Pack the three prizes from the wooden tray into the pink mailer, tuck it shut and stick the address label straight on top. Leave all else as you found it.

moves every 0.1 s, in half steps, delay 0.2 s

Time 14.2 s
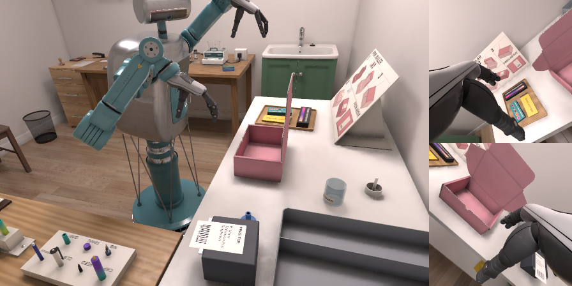C530 R482586440500600500597500476096t515488623i521606624m504606625e410586423 L530543524500600500403500524096t515512623i521394624m504394625e511516600

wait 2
R500502500 L500502500
Re495498503 Le500494503
Re491494505 Le500488503
Re489492507 L500500500e502486504
Re488492508 Le502486504
Re487490510 Le501482506
R500502500e484490513 Le501480506
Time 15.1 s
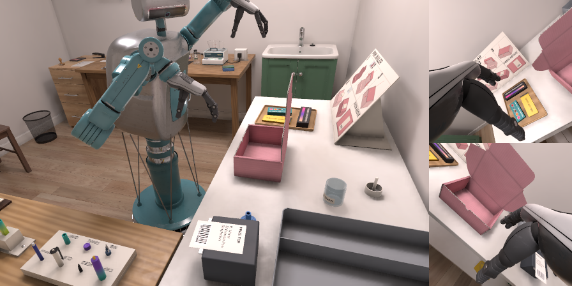C530 R482586440500600500597500476096t515488623i521606624m504606625e408585424 L530543524500600500403500524096t515512623i521394624m504394625e511514601

R500502500e483488515 L500502500e501478506
Re480484515 Le501476506
Re480482515 Le501474506
Re479482517 Le499474504
Re480482515 Le499474504
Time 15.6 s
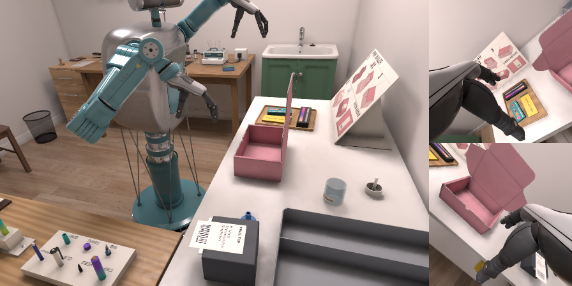C530 R482586440500600500597500476096t515488623i521606624m504606625e404582427 L530543524500600500403500524096t515512623i521394624m504394625e511508602

Re482482516 Le499476504
Re482480516 Le500476503
Re482478516 Le500474503
Re482478516 Le500474503
Re482476516 Le500474503
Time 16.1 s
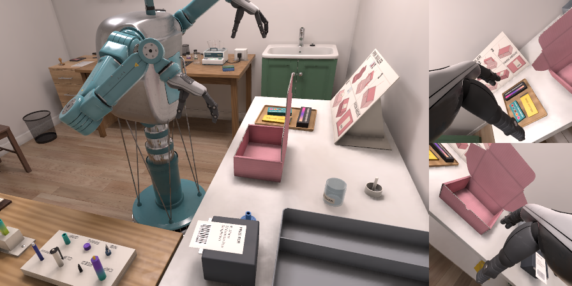C530 R482586440500600500597500476096t515488623i521606624m504606625e398575432 L530544524500600500403500524096t515512623i521394624m504394625e510500603

Re482474516 L500500500e499474502
Re483476518 L500498500e499474502
Re486478514 Le500476500
Re488480511 Le500480500
R500498500e491484508 Le500486500
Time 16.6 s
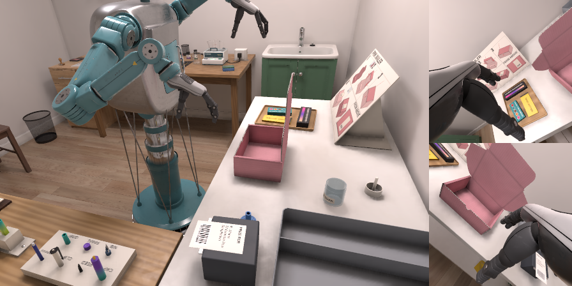C530 R482586440500600500597500476096t515488623i521606624m504606625e393569436 L530543524500600500403500524096t515512623i521394624m504394625e510493603

Re494486508 L500498500e500488500
Le500490500
hold
hold
hold
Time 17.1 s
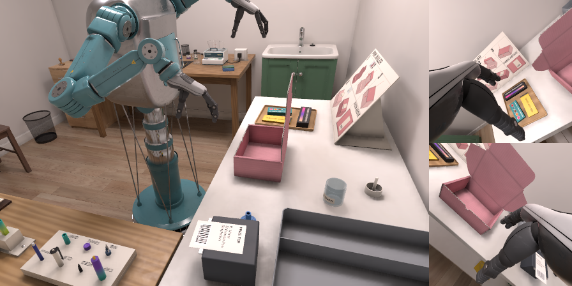C530 R482586440500600500597500476096t515488623i521606624m504606625e392566438 L530543524500600500403500524096t515512623i521394624m504394625e510490603

hold
hold
B501498500
B504491499
B509480497
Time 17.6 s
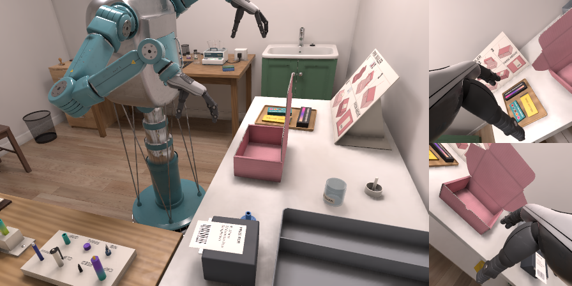C530 R482586440500600500597500476096t515488623i521606624m504606625e392566438 L530543524500600500403500524096t515512623i521394624m504394625e510490603

B514469496
B518460495
B521453495
B523448494
B524445493
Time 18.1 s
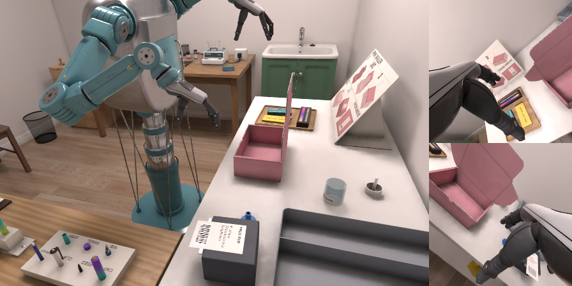C530 R484586419500600500597500475096t515488623i521606624m504606625e394566418 L533543502500600500403500526096t515512623i521394624m504394625e514490582

B525443493
B525444493
B524447494
B522452494
B518458495
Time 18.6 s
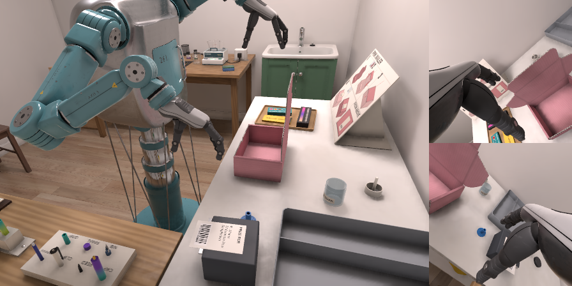C530 R486586383500600500596500472096t515488623i521606624m504606625e396566385 L537543465500600500404500528096t515512623i521394624m504394625e521490546

B514467496
B510477497
B506488498
hold
hold
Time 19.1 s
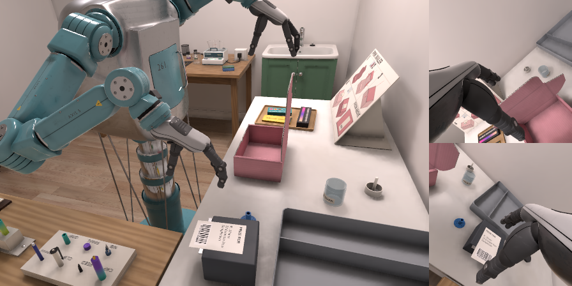C530 R486586364500600500596500471096t515488623i521606624m504606625e396566369 L539543446500600500404500529096t515512623i521394624m504394625e523490528

hold
hold
hold
R500500500
hold
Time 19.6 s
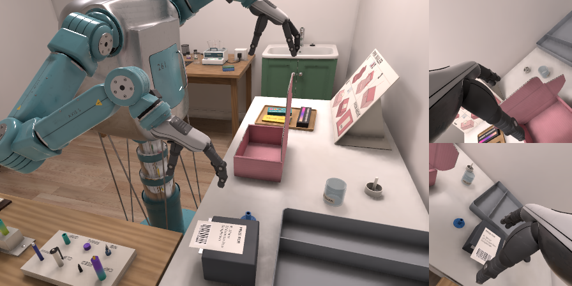C530 R486586365500600500596500471096t515488623i521606624m504606625e396566368 L539543446500600500404500530096t515512623i521394624m504394625e524490527

hold
hold
R503502505t500505501i500495501m500495500 L507510511t500496501i500505501m500505500
R504504514t500510501i500490501m500489500 L517522524t500490501i500510501m500511500
R508508522500498500500t500511501i500488501m500488500 L532538543500502500500t500490501i500512501m500512500
R512512527t500512500i500488500m500488500 L542552559t500488500i500512500m500512500
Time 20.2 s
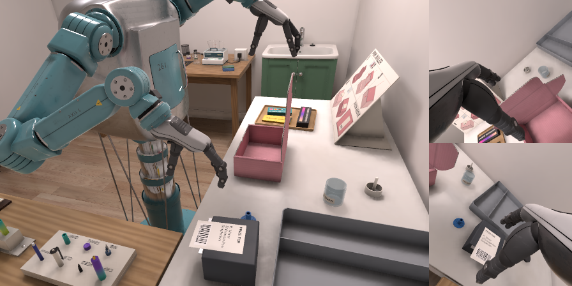C530 R486586366500600500596500471096t515491624i521602625m504604625e397566368 L540545448500600500404500529096t515510624i521398625m504397625e525491529

R514514534500498503500t500512500i500489500m500488500 L550562568500502500500t500491500i500506500m500506500
R516514541500496503500t500512500i500489500m500488500 L552566572500504500500t500491501i500505500e514534572
R518516545t500513500i500489500m500488500 L554568574t500498500i500501500m500502500
R517518547502496501500t500504500i500498500m500499500 L551566574500502500500t500497500i500502500
R518520548t501515498i500492499m500496499 L551566574500502500500t500485499i500509500m500506500
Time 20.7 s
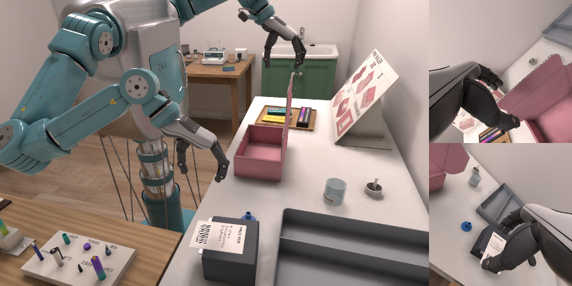C530 R489589373499600500596501473062t515508624i521585626m504586625e400566367 L551558462500600500405500531070t515495625i521411626m504409625e529499543

R518520548500496503500t500501500i500496500m500496500 L554566574t499500500i500501500m500502500
R518518548t500501500i500497500m500498500 L554566574500502500500t500495500i500504500m500503500e495538557
R517518547502496501500t500512498i500491498m500494499 L552566572500504500500t500506500i500497500m500501500e490532554
R517518547502496501500t500499500i500501500m500498500 L552566572
R517518547i500502500 L554566574500502500500
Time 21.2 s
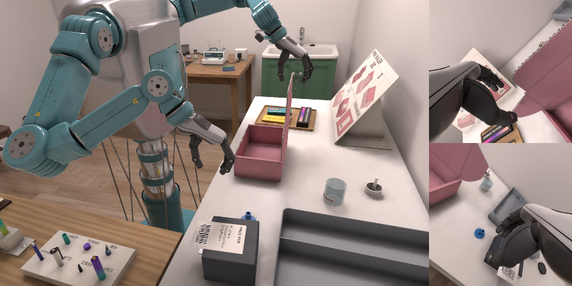C530 R495595387497600500597503476044t515518624i521576625m504578625e409571368 L566577483500600500406500534058t515488625i521416626m504414625e528511563

R519518546500498503500m500501501 L554566574500502500500
R519520546500496503500 L554566574
R518520548502496501500t500499500 L552566572500502500500t500501500e490528525
R517518547502496501500 L552566572e493526515
R515516542 L552564572500504497500e494530513
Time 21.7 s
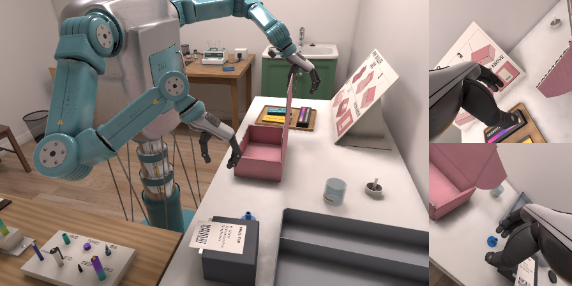C530 R499600399495600501598505479044t515517624i521576625m504576625e418579374 L580595503499600500407499536062t515491625i521414626m504414625e526521573

R516516538502498501500 L552564572e497530508
R512514533502498501500 L547560566500502500500
R510508523500498500500 L540546552
R505506517500498500500 L525532536
R504504511 L515516520
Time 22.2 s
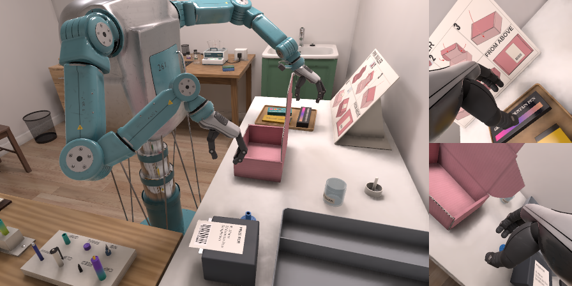C530 R503603409494600502598507481044t515517624i521576625m504576625e424583379 L593610520500600500408499538063t515492625i521414626m504414625e525527574

L507506508
hold
hold
hold
Le495512506
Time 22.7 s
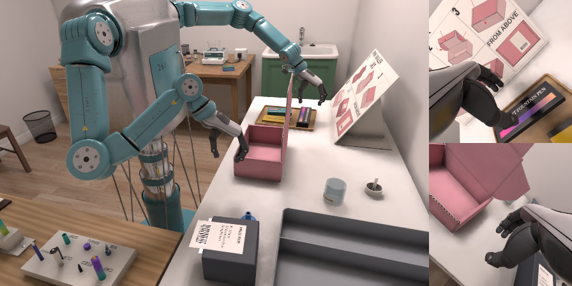C530 R504604411494600502598507482044t515517624i521576625m504576625e426584380 L596615525500600500408500538063t515492625i521414626m504414625e525530573

Le490528513
L500502500e485536516
Le487536513
L500500500e488534511
R500500500 Le487534510
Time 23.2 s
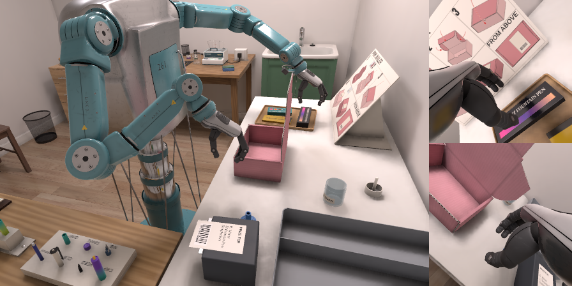C530 R504604411494600502598507482044t515517624i521576625m504576625e425584380 L596615525500600500408499538063t515492625i521414626m504414625e524534575

Le487536507
Le486536504
Le486538502
Le487538500
Le486536499
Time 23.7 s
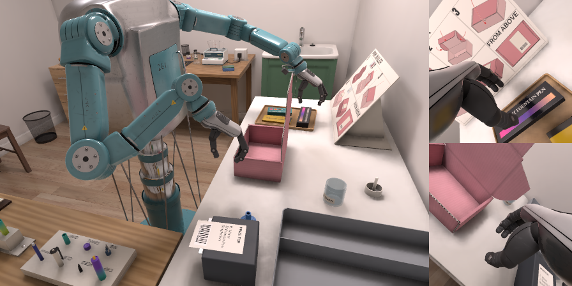C530 R504604411494600502598507482044t515517624i521576625m504576625e425584380 L596615525500600500408500538063t515492625i521414626m504414625e520546577

Le485536496
Le485538493
Le488532493
hold
hold
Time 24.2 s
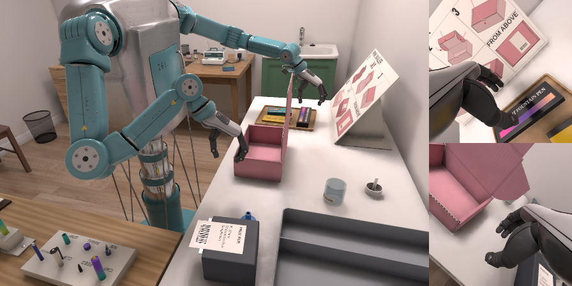C530 R504605411494600502598507482044t515517624i521576625m504576625e425584380 L596615525500600500408500538063t515492625i521414626m504414625e517554576

hold
L486520504498498499500
L476540511498496499500
L480556512
L493556505
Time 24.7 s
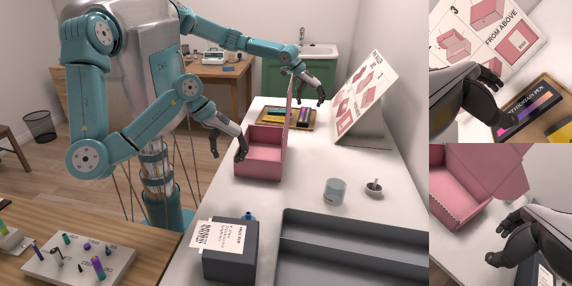C530 R504605411494600502598507482044t515517624i521576625m504576625e425584380 L595618525500600500407500538063t515492625i521414626m504414625e515556577

L498550499
L498536499
L499518502
hold
hold
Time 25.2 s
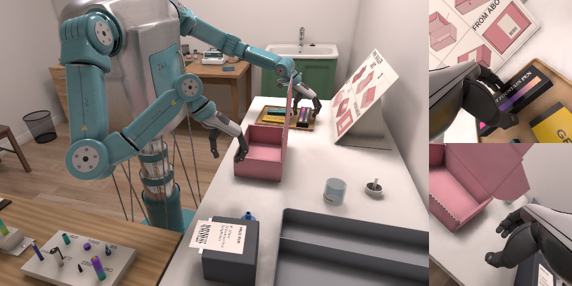C530 R504604411494600502598507482044t515517624i521576625m504576625e425584380 L593630527500600500407500537063t515492625i521414626m504414625e513562575

hold
Lt500495500i500505500m500506500
Lt500490500i500510500m500511500
Lt500489500i500511500m500512500
Lt500490500i500510500m500505500
Lt500502500m500500499
Lt500499499i500502499m500502499
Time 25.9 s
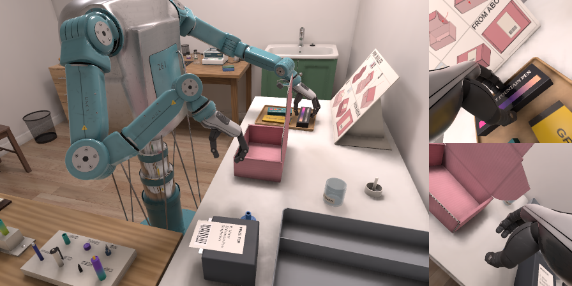C530 R504604411494600502598507482044t515517624i521576625m504576625e425584380 L593630527500600500407500537045t515484625i521424626m504424626e513562575

Lt500494499i500504499m500503499
Lt501487498i500505499m500504500
L500488500t501488499
L498468499i500507499m500505500
L486452492m500505499
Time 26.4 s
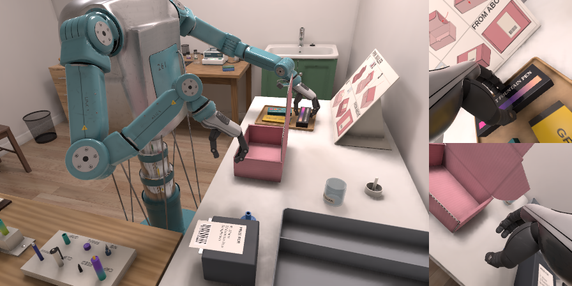C530 R504604411494600502598507482044t515517624i521576625m504576625e425584380 L593630527500600500407500537044t515484624i521425625m504425625e513562575

L461452479
L437458467500498500500
L418464458
L411468452
L409472450
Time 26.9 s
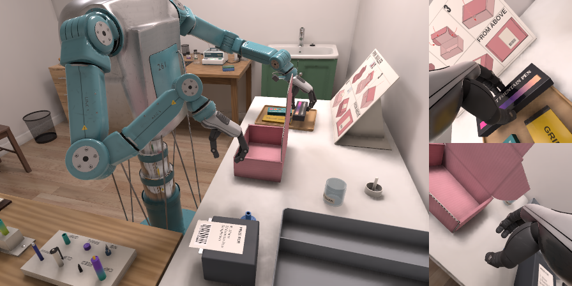C530 R504604411494600502598507482044t515517624i521576625m504576625e425584380 L583619522501600500407501536043t515484625i521426625m504425625e509559583

L410472449500498503500
L412472447
L415474440e505514484
L424480429500498500500e513524464
L436484416e520534439
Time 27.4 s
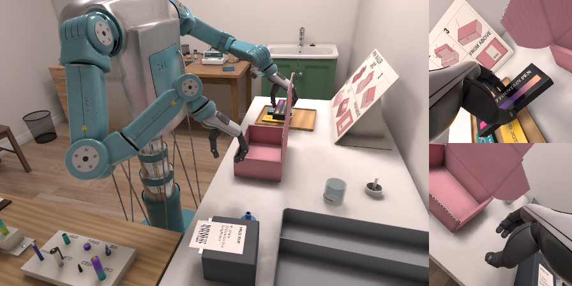C530 R504604411494600502598507482044t515517624i521576625m504576625e425584380 L559611508500600500406500535043t515484625i521426625m504426625e507561584

L447490406e522538421
L456494401e522538408
L466498399e521534399
L471500395500498500500e517528396
L471502395e511522393
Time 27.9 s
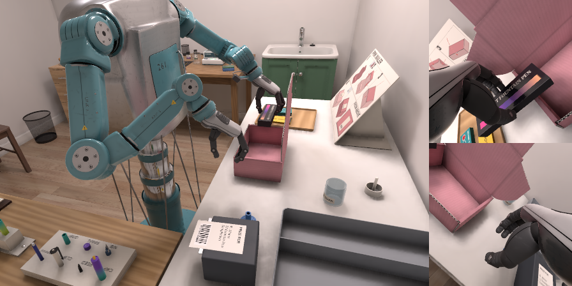C530 R504604411494600501598507482044t515517624i521576625m504576625e426584380 L544608485501600500406501534043t515484625i521426625m504426625e512571563

L471500398e505514397
L472500404e499510402
L478500419e496504418
L484500443
L491500470500498500500
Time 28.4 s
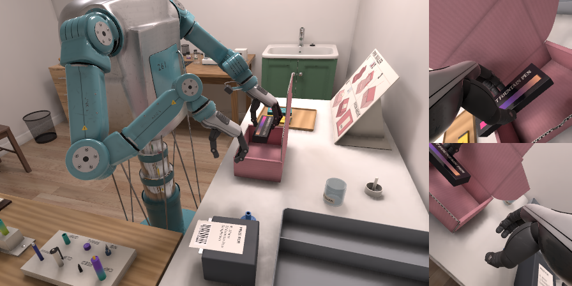C530 R504604411494600501598507482044t515517624i521576625m504576625e426584380 L537608458500600500406500533043t515484625i521426625m504426625e513574537

L496500489
hold
hold
L502524501
L503550500500498500500
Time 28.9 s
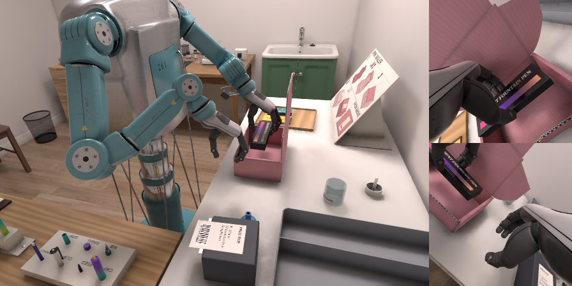C530 R504604411494600502598507482044t515517624i521576625m504576625e426584380 L535608452500600500405500532043t515484625i521426625m504426625e513574532

L502568501
L500572500
L500568500e485516506
L500560500e488512506
L499546502e489510504
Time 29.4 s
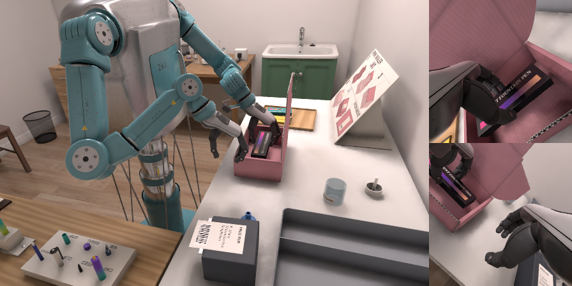C530 R504604411494600502598507482044t515517624i521576625m504576625e426584380 L535621452500600501405500531043t515484625i521426625m504426625e509578533

L499532502
L500514500
hold
L500508500499500502500
hold
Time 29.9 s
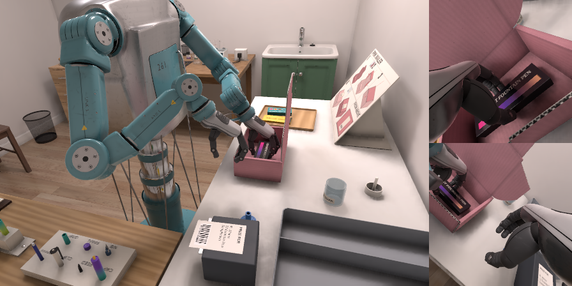C530 R504604411494600501598506482044t515517624i521576625m504576625e426584380 L535631452501600500405501531043t515484625i521426625m504426625e507580534

hold
L500504500t500494499i500503499m500502499
Lt501500500i500501500m500501500
L500502500t500501500i500499500m500499500
L499496502t500501500i500498500m500498500
L499474502t500501500i500497500m500497500
L500448500t500502500i500497500m500497500
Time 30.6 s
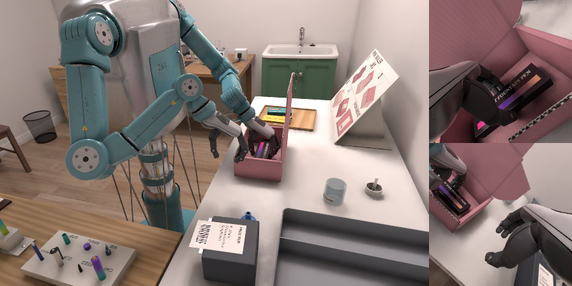C530 R504605411494600502598507482044t515517624i521576625m504576625e426584380 L535631452500600500405500531047t515486625i521425625m504425625e507581534

L502422501t500507500i500491500m500491500
L504410508501502498500t500507500i500490500m500490500e529472502
L507424526500512500500
L511450547502522501500
L517476565502530501500
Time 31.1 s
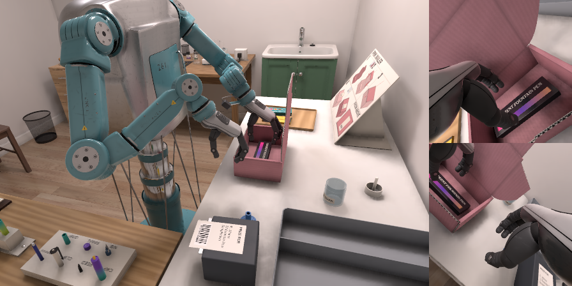C530 R504604411494600502598507482044t515517624i521576625m504576625e426584380 L536614453501600499406501533062t515492625i521415625m504415625e511577534

L519490572500536500500
L519496576500538500500
L520498577500536500500
L520500577500536500500e497456597
L520500577500538503500
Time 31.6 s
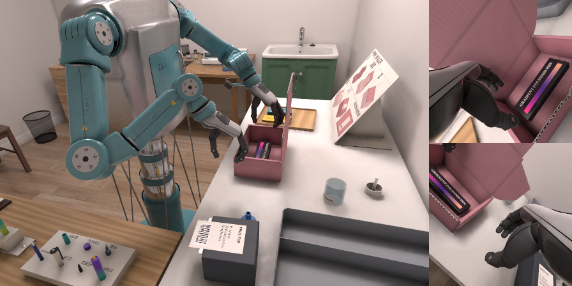C530 R504604411494600502598507482044t515517624i521576625m504576625e425584380 L541609473501600500421501562066t515494625i521413625m504413625e514569562

L520498577500538503500
L521498576500536500500
L524500576500536500500
L526502577502536501500
L527504578500536500500
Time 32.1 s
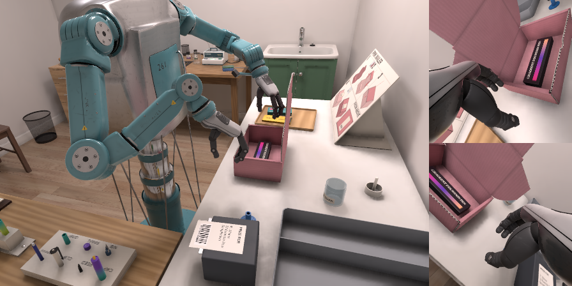C530 R504604411494600502598507482044t515517624i521576625m504576625e425584380 L546609494500600500447500585066t515494625i521413625m504413625e511556583

L530506581499536502500
L534508583499538502500
L536508583500538500500
L536512583500538500500
L536514583500538500500
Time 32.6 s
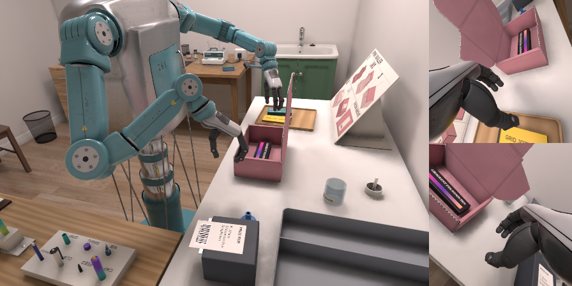C530 R504604411494600502598507482044t515517624i521576625m504576625e425584380 L555610515500600499478501597066t515494625i521413625m504413625e507547593

L538514581500538500500
L537512578500538500500
L536512577501536498500
L534512573501532498500
L526510554503524500500
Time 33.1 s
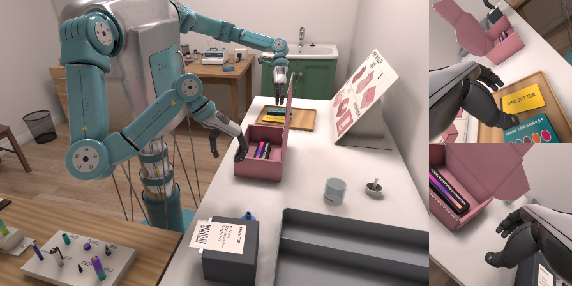C530 R504604411494600502598507482044t515517624i521576625m504576625e426584380 L564614535500600499508501600066t515494625i521413625m504413625e508549591

L517506534503516500500
L508502516503508500500
hold
hold
hold
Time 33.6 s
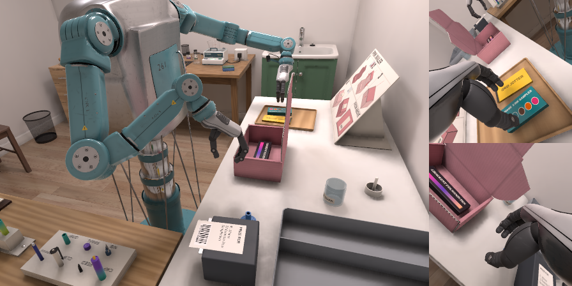C530 R504604411494600502598507482044t515517624i521576625m504576625e426584380 L569615546500600500524500597066t515494625i521413625m504413625e513550585

L508518496
L514536496
L512550494
L508556496
L504552498
L502540501
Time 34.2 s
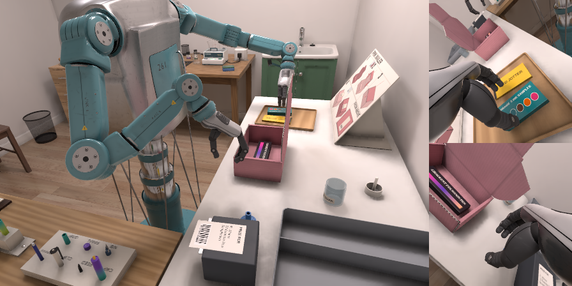C530 R504604411494600502598507482044t515517624i521576625m504576625e426584380 L571622545499600500524501597066t515494625i521413625m504413625e515553580

L500530500
L500524500
L500514500
hold
hold
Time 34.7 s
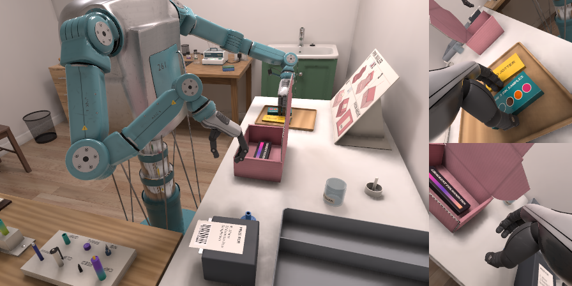C530 R504604411494600502598507482044t515517624i521576625m504576625e426584380 L571632545500600500524500597066t515494625i521413625m504413625e516558573

hold
Lt500497500i500503500m500503500
Lt500492500i500509500m500508500
Lt500488500i500512500m500512500
Lt500498500i500502500m500501500
Lt500494500i500503500m500500499
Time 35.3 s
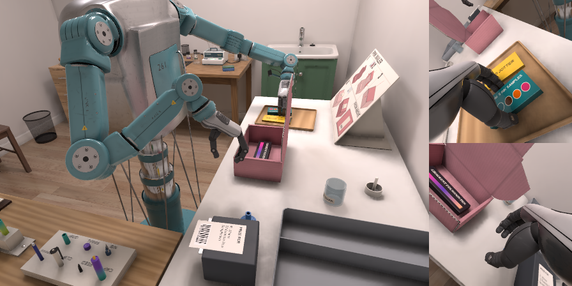C530 R504604411494600502598507482044t515517624i521576625m504576625e426584380 L571633545500600500524500597053t515488625i521420625m504420625e516558573

Lt500490499i499505500m500500499
L500496500m500502500
L500478500t501490499i500508499m500504500e498484519
L498458496500498500500t501490499i500509499m500505500e494476533
L491454483500488500500e483476547
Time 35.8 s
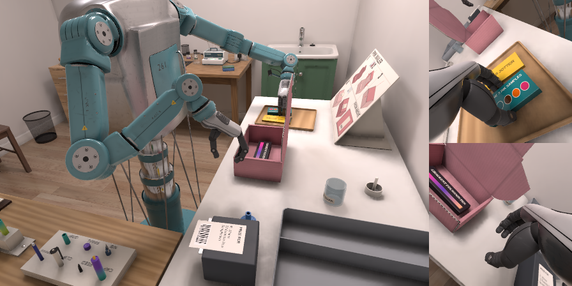C530 R504605411494600502598507482044t515517624i521576625m504576625e426584380 L571632545500600500524500597051t515486625i521420626m504419625e516558574

L481462467500478500500
L472470452500470500500
L468474441498466499500
L464476436497464500500
L464478436499462502500
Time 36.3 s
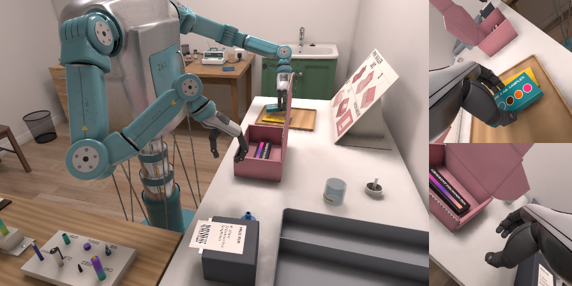C530 R504604411494600502598507482044t515517624i521576625m504576625e426584380 L567622537500600501507499600050t515486625i521421626m504420625e511552586

L463478437499462502500
L463478437497464500500
L464478436497464500500
L466478434500462500500
L467480433500462500500
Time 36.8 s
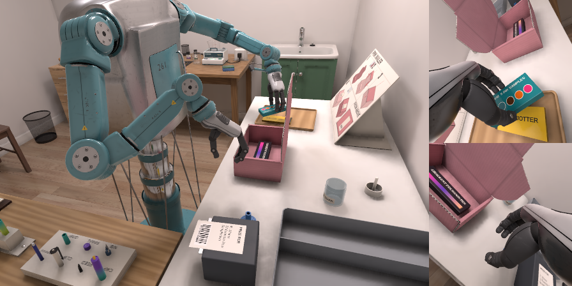C530 R504604411494600502598507482044t515517624i521576625m504576625e426584380 L556615518500600500470500595050t515486625i521421626m504420625e506548593

L468484431499462502500
L469488427499462502500
L471488421498462499500
L473490412498462499500
L474494408500462500500e528552420
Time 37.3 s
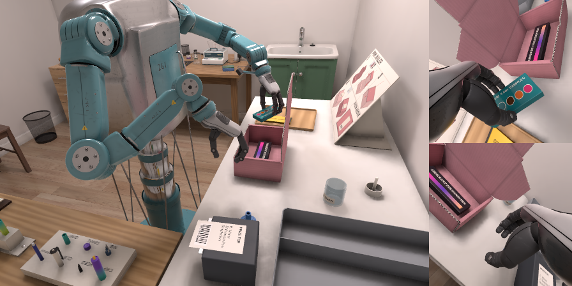C530 R504604411494600501598507482044t515517624i521576625m504576625e426584380 L548612501500600500443500582050t515486625i521421626m504420625e508552589

L474498405500462500500e528552404
L475500403500462500500
L475502403500462500500
L475500403500464500500
L477500407500464500500
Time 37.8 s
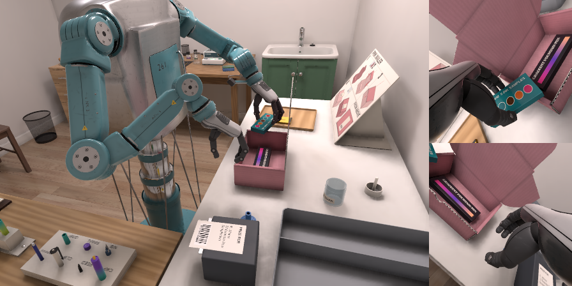C530 R504604411494600501598507482044t515517624i521576625m504576625e426584380 L541611474500600500416500554050t515486625i521421626m504421625e515569561

L478500416500466497500
L483500435500476497500e493510415
L488500460500486500500
L497500482500494500500
hold
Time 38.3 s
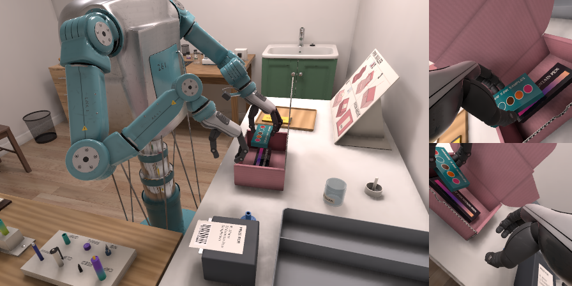C530 R504604411494600501598507482044t515517624i521576625m504576625e426584380 L536611455500600500405500531050t515486625i521421626m504421625e513574535

hold
L500500500500500500500
hold
L498502486500498500500
L496506461500496500500
L494520449500494500500
L495540455
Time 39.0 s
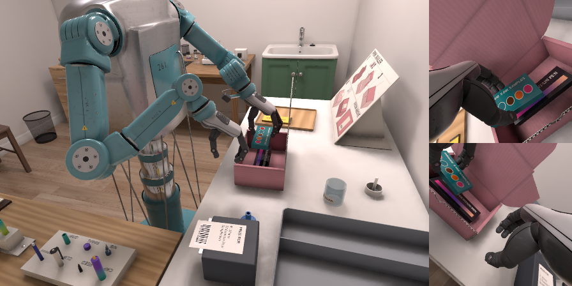C530 R504604411494600501598507482044t515517624i521576625m504576625e426584380 L535611452500600500404500530050t515486625i521421626m504421625e512574530

L495554471500498500500
L499558489
L500552497
L500538500e493506502
L500522500e499502502
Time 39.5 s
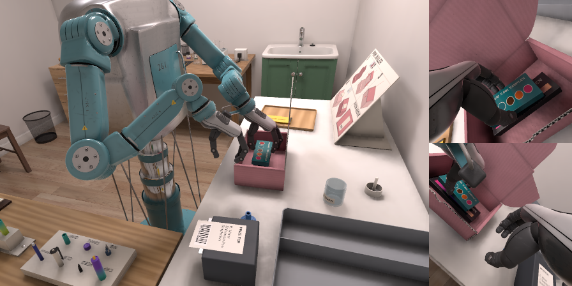C530 R504604411494600501598507482044t515517624i521576625m504576625e426584380 L535623444500600500404500527050t515486625i521421626m504421625e508578524

Le500502503
L499510502
hold
hold
hold
